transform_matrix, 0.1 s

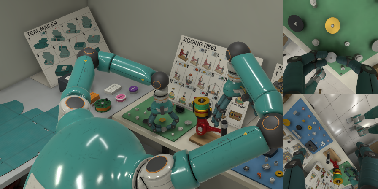R 482 -156 254, 1 0 -100, -90 43 0, 126, tips 0 -75 146, 12 74 147, -12 74 147. L 480 225 8, 0 -1 -100, 79 -61 1, 20, tips 0 21 130, 12 -15 132, -12 -16 131. Base. Camera -537 -1011 1153, 51 69 -52, 77 -63 -8
right matrix: -0.431 -0.903 0.006 0.482 -0.903 0.431 0.004 -0.156 -0.006 -0.004 -1.000 0.254; gripper: 0.126; thumb: 0.000 -0.075 0.146; index: 0.012 0.074 0.147; middle: -0.012 0.074 0.147
left matrix: 0.611 0.791 0.003 0.480 0.791 -0.611 -0.007 0.225 -0.004 0.007 -1.000 0.008; gripper: 0.020; thumb: 0.000 0.021 0.130; index: 0.012 -0.015 0.132; middle: -0.012 -0.016 0.131
base: 0.000 0.000 0.000

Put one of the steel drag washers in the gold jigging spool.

right matrix: -0.431 -0.903 0.006 0.482 -0.903 0.431 0.004 -0.156 -0.006 -0.003 -1.000 0.254
left matrix: 0.612 0.791 0.002 0.480 0.791 -0.612 -0.007 0.225 -0.004 0.006 -1.000 0.008; gripper: 0.017; thumb: 0.000 0.019 0.129; index: 0.012 -0.012 0.131; middle: -0.012 -0.015 0.130
